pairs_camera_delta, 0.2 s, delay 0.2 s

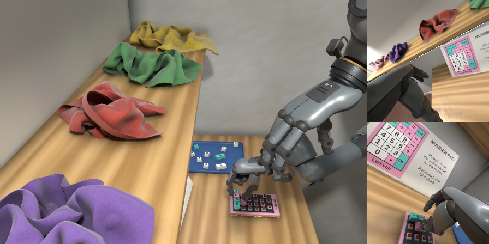R 162 206 1012, -19 85 49, -90 -35 26, 10, tips 17 27 124, 25 64 125, 6 44 75, -13 40 67. L 190 55 574, 3 88 47, 95 -17 27, 96, tips 17 13 122, 29 -106 123, 6 -107 125, -18 -107 121. Camera 715, -3 -88 -47

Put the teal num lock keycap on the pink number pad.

R: position x=-18 y=-36 z=+41 rotation rx=-0.5 ry=-0.3 rz=-4.5 grip=+1 thumb thumb_x=-1 thumb_y=+0 thumb_z=-1 index index_x=+0 index_y=+0 index_z=+0 middle middle_x=+0 middle_y=+0 middle_z=+0 ring ring_x=+0 ring_y=+0 ring_z=+0 | L: position x=+0 y=-1 z=+0 rotation rx=+0.0 ry=-0.1 rz=+0.0
